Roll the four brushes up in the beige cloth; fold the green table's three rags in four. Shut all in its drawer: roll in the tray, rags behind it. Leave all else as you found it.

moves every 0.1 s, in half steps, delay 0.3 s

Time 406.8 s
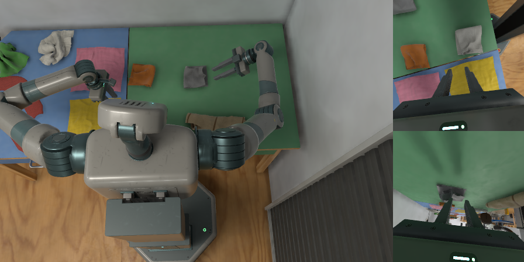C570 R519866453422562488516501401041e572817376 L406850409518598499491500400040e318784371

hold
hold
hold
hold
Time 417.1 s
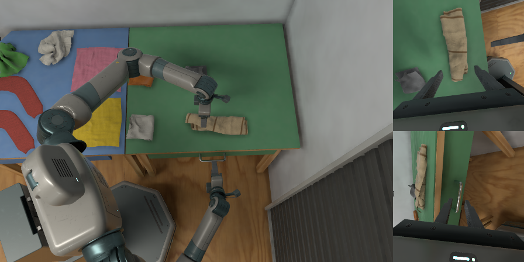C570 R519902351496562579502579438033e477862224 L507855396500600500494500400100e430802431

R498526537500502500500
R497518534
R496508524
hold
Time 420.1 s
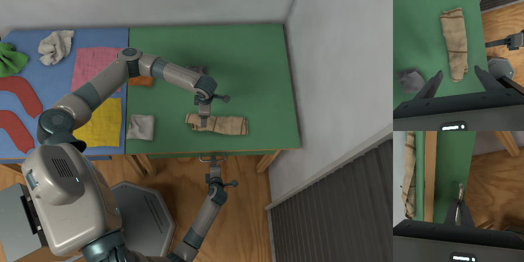C570 R519908360497562579503579438012e476863234 L507855396500600499494499400100e430802431

R500498464
R500498464
R500498464
R500498464
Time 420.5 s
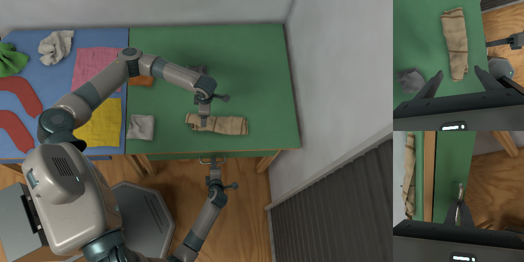C570 R519908357497561579503579439012e476863231 L507855396500600500494500400100e430802431

R500498467
R500498471
hold
R500498486
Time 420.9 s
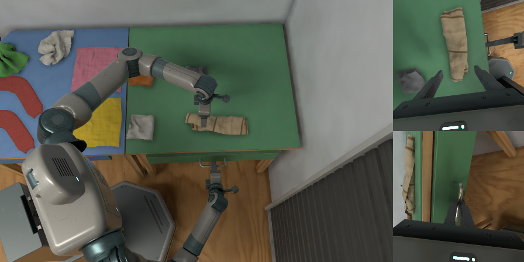C570 R519908353497561579503579439012e476863227 L507855396500600499494499400100e430802431

hold
hold
R500498467
R502498446
R501498425
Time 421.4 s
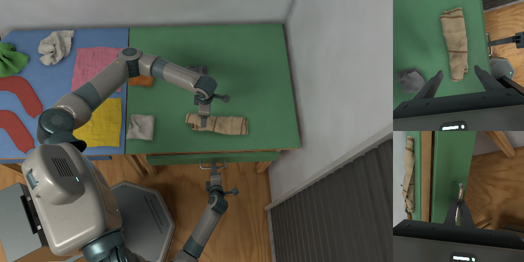C570 R520908351497561579503579439012e476862226 L507855396500600500494500400100e430802431

R502498420
R503498418
R502498420
R502498420
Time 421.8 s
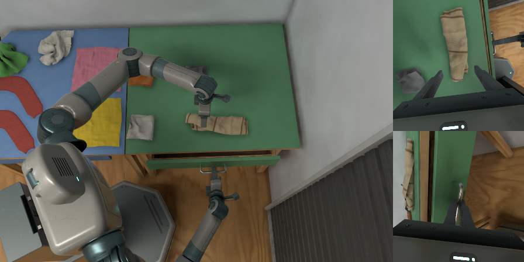C570 R520908343497561579503579439012e475862218 L507855396500600499494499400100e430802431

R502498420
R500498419
R500498419
R500498419
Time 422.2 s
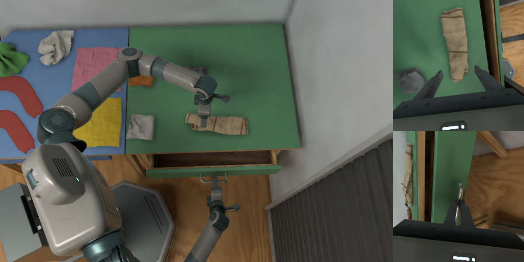C570 R520908330497561579503579439012e474859208 L507855396500600499494499400100e430802431

R502498420
R502498420
R501498425
R499498442
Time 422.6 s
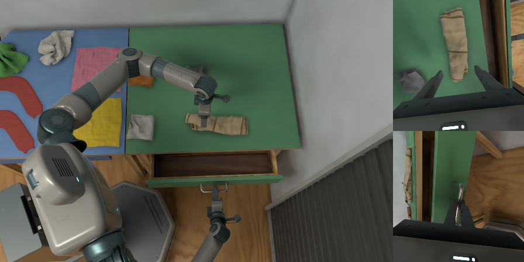C570 R521908320497561579503579439012e473856198 L507855396500600499494499400100e430802431

hold
R498498482
hold
hold
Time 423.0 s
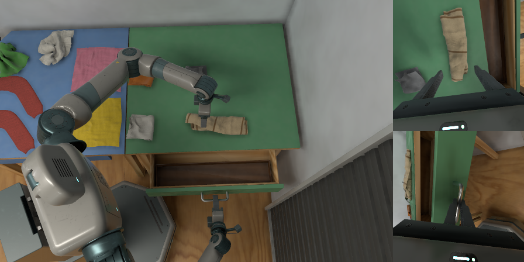C570 R521908312497561579503579439012e472853191 L507855396500600500494500400100e430802431

R497498475
R498498458
R500498445
R500498441
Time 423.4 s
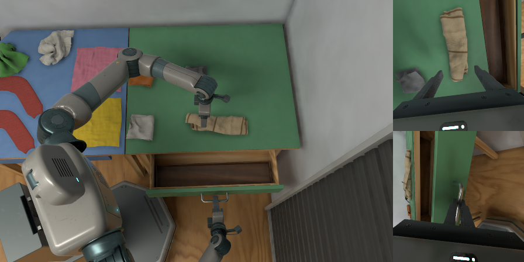C570 R521908311497561579503579439012e472853191 L507855396500600500494500400100e430802431

R500498441
R499498442
R499498442
R499498442
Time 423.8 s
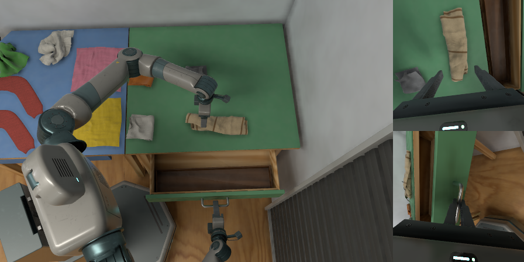C570 R522908303497561579503579439012e471850185 L507855396500600500494500400100e430802431

R500498441
R500498441
R499498442
R499498442
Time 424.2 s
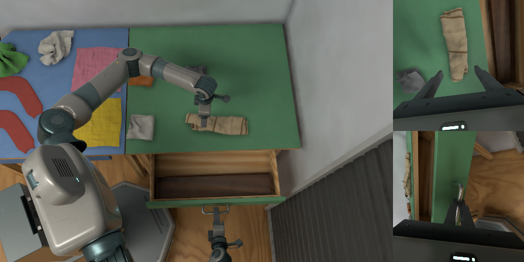C570 R522908296497561579503579439012e470847179 L507855396500600500494500400100e430802431

R501498443
R500498445
R500498457
hold
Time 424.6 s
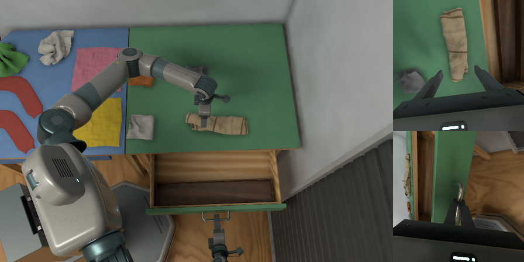C570 R522908287497561579503579439012e468843174 L507855396500600500494500400100e430802431

hold
hold
hold
R498498484
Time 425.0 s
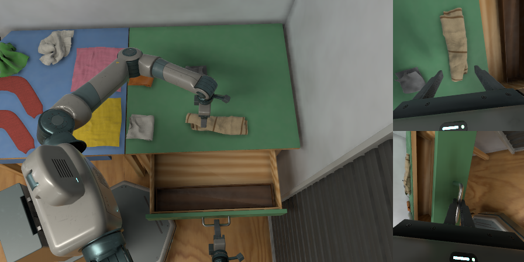C570 R522908284497561579503579439012e468842172 L507855396500600500494500400100e430802431

R500498478
R499498473
R500498471
R500498471
R499498473
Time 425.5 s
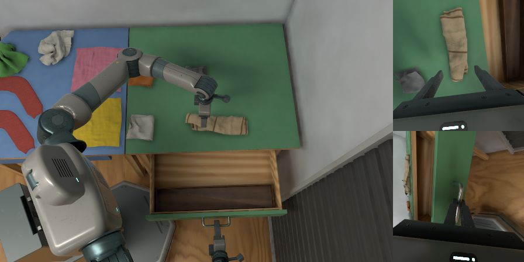C570 R523908282497561579503579439012e467841171 L507855396500600500494500400100e430802431

hold
hold
hold
hold
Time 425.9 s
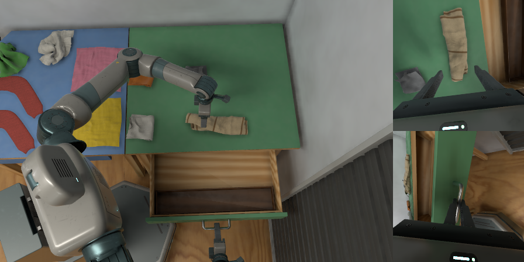C570 R523908280497561579503579439012e467840169 L507855396500600500494500400100e430802431

R499498483
R498498477
R499498473
R500498471
R499498473
R500500471
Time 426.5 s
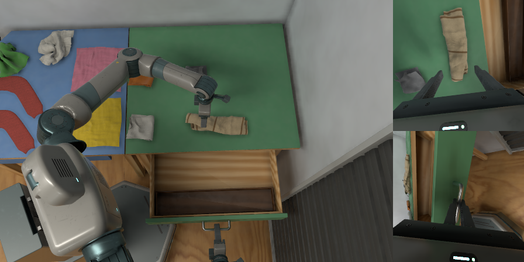C570 R523908278497561579503579439012e466839168 L507855396500600500494500400100e430802431

R500498471
R500500471
hold
hold
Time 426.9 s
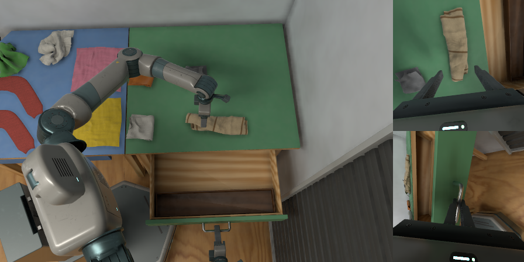C570 R523908278497561579503579439012e466839168 L507855397500600499494499400100e430802431

R499500476 L516510494500500500504
R499500480 L533524490500500500508
R500500486 L546534487
R498500489 L549536487502502501511
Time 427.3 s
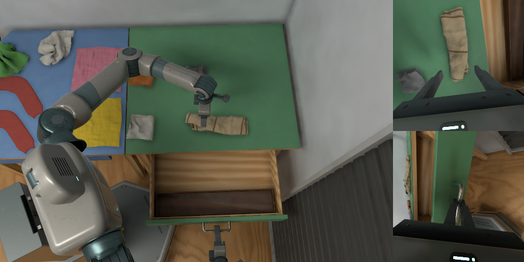C570 R523908278497561580503580440012e466839168 L507856397500600499494499400100e431802431

R498500492 L545534489
R499500494 L541534491503502499504
R498500496 L532532495501500498500
L525532495
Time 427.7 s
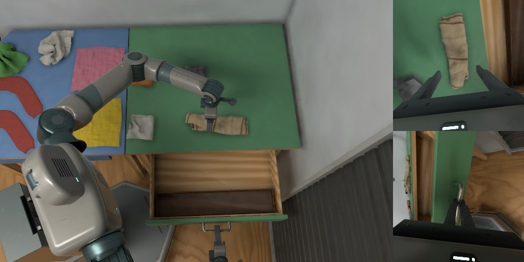C570 R523908278497561579503579439012e466839168 L516863394499600500493499400115e437804426

L516532498
L508532498
L506530499
L504530501
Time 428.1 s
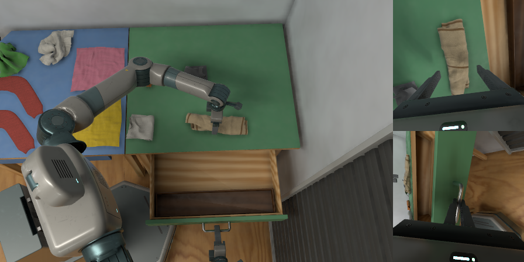C570 R523908278497561579503579439012e466839168 L521868394500600500493500400115e441806422

L503528499
L504526498
L503526499
L503524499
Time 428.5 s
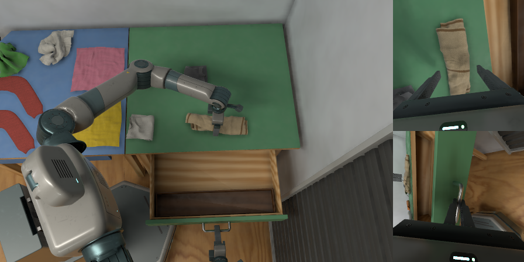C570 R523908278497561579503579439012e466839168 L522873394500600500493500400115e441809421

L501524498
L501524498
L500522500
L500520500
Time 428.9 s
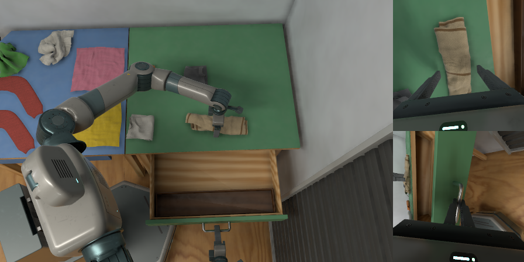C570 R523908278497561579503579439012e467839168 L522877394500600500493500400115e441811419

L497512501
L497506501
hold
hold
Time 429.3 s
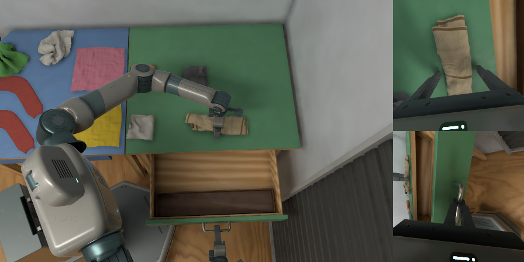C570 R523908278497561579503579439012e467839168 L523881393500600500493500400115e441812418

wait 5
L497496501500500500495
hold
hold
L498498499500500500495
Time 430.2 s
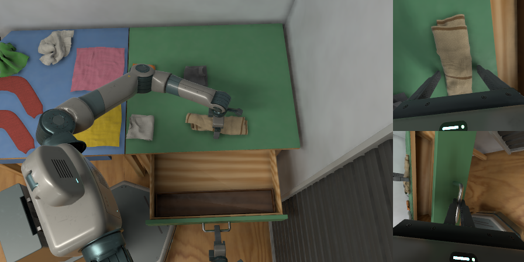C570 R523908278497561579503579439012e467839168 L522881394500600500493500400110e441812418

hold
L498498499500500500495
hold
hold
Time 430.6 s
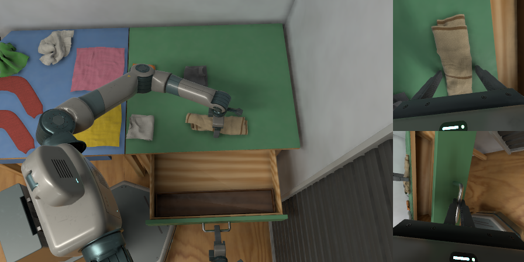C570 R523908278497561579503579439012e467839168 L522881393500600500493500400100e441812418

L497498501500500500495
hold
L497498501500500500495
hold
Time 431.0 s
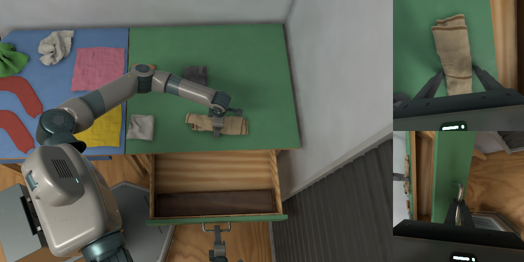C570 R523908278497561579503579439012e467839168 L522881393500600500493500400095e441812418

L498498499500500500495
hold
L498498499501500498495
hold
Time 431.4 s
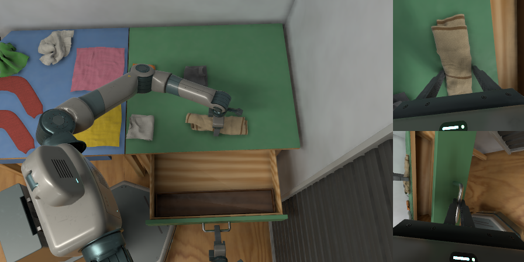C570 R523908278497561579503579439012e467839168 L522881394500600500493500400085e441812418

L497500501500500500495
hold
L499498502500500500495
hold
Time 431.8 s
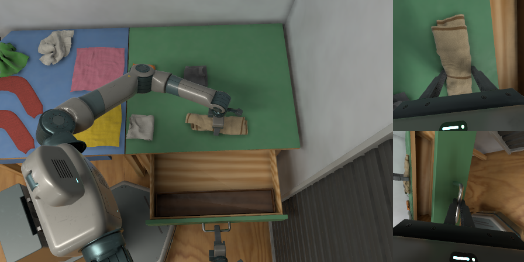C570 R523908278497561579503579439012e467839168 L522881393500600500494500400075e441812418

hold
L498498499
L498498499500500500495
hold
L497498501500500500495
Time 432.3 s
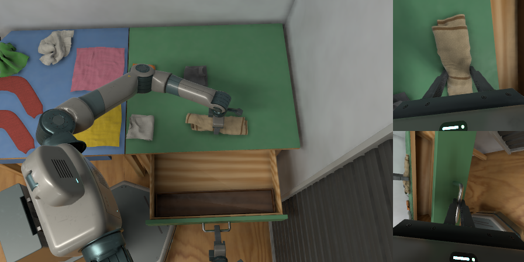C570 R523908278497561579503579439012e467839168 L522881394500600500494500400070e441812418

hold
L497500501500500500495
hold
L498500499498500499495
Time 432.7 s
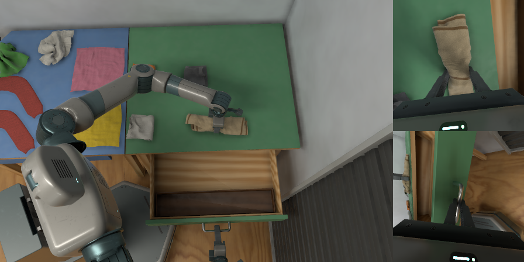C570 R523908278497561579503579439012e467839168 L522881394500600500494500400061e441812418

hold
L498502503500500500495
hold
L496502507502500501504
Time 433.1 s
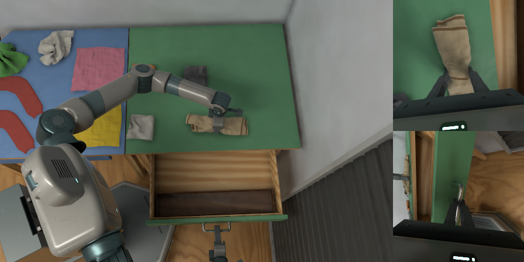C570 R523908278497561579503579439012e467839168 L523881393500600500493500400058e441812418

hold
L497500505501500498495
hold
L498496499500500500495
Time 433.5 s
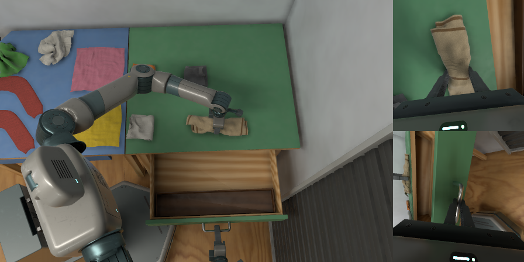C570 R523908278497561579503579439012e467839168 L522881393500600500493500400051e441812418

L498498499500500500500
L498500499500500500495
hold
L497500501500500500495
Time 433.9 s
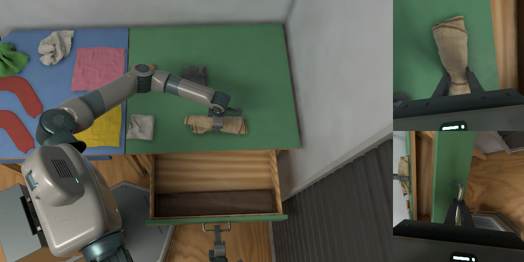C570 R523908278497561579503579439012e467839168 L522881394500600500493500400043e441812418

hold
L498498499500500500495
L498498499
L498498499500500500495
